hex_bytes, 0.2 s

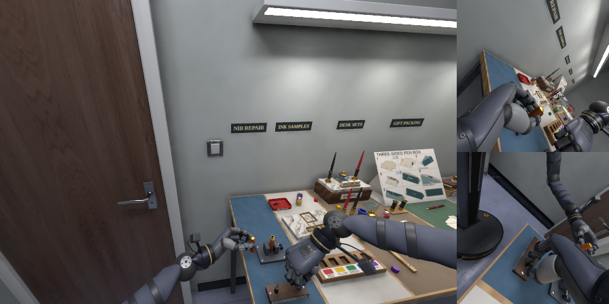R 219 550 302, 0 100 -1, -97 0 -26, 7, tips 15 33 125, 24 54 126, 6 55 125, -10 40 66, -22 39 60. L 77 488 397, 99 5 -11, -11 0 -99, 12, tips 15 -32 124, 21 -58 125, 4 -59 125, -13 -57 121, -27 -55 109. Base. Camera 593, 0 36 93, 100 0 0

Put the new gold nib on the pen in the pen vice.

7F48076BD800800731FFF80B8967D17F88167ED8007AF7EB8017FC7E28097FF7E4800800800800800800FFF800800800800800800800800800800800800800800800800800800
